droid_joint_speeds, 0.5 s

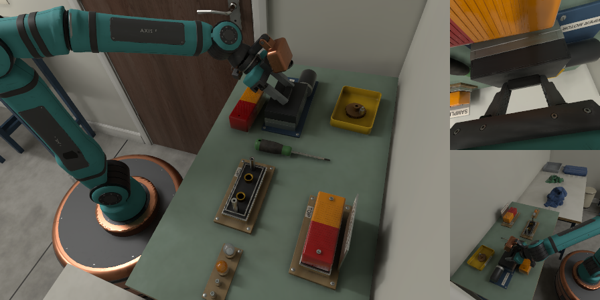R joints -22 -7 117 -49 37 67, 694 147 87, 74 -19 -65, 24 97 0, 55. Camera 702 -528 693, -20 60 -78, 98 14 -14

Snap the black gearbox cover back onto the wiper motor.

[0.00, -0.01, -0.01, 0.02, 0.02, -0.02, 0.59]
